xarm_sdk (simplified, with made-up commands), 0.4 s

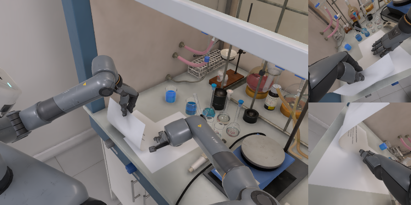R 578 -104 0, 4 -20 -98, 76 65 -10, 29, tips 58 103 74, 34 144 94, 6 154 101, -22 144 97. L 574 90 136, -19 6 -98, -93 31 20, 0, tips 16 -39 125, 24 -53 126, 6 -50 126, -13 -48 120. Camera -49 -346 799, 69 35 -63, 46 -89 1
right.set_servo_cartesian([578.0, -103.7, -0.2, -174.4, 10.2, 131.5])
right.set_gripper_position(258)
right.move_thumb(58.3, 103.3, 73.8)
right.move_index(33.5, 144.2, 93.9)
right.move_middle(5.6, 153.8, 100.7)
right.move_ring(-21.9, 144.4, 97.1)
left.set_servo_cartesian([573.9, 90.2, 136.3, 168.4, -0.4, -108.6])
left.set_gripper_position(0)
left.move_thumb(16.3, -39.3, 124.8)
left.move_index(24.0, -53.1, 125.7)
left.move_middle(5.6, -50.2, 126.3)
left.move_ring(-12.6, -47.6, 120.5)

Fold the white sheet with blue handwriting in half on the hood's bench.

right.set_servo_cartesian([577.9, -103.7, -0.6, -174.1, 10.2, 131.6])
right.set_gripper_position(241)
right.move_thumb(57.4, 103.6, 73.6)
right.move_index(33.6, 142.4, 96.2)
right.move_middle(5.6, 152.4, 101.3)
right.move_ring(-22.3, 144.3, 97.2)
left.set_servo_cartesian([627.4, 72.1, 120.5, 166.4, -0.5, -108.5])
left.move_thumb(17.2, -45.3, 123.6)
left.move_index(24.1, -49.9, 124.4)
left.move_middle(5.6, -46.4, 124.4)
left.move_ring(-12.2, -48.2, 121.3)
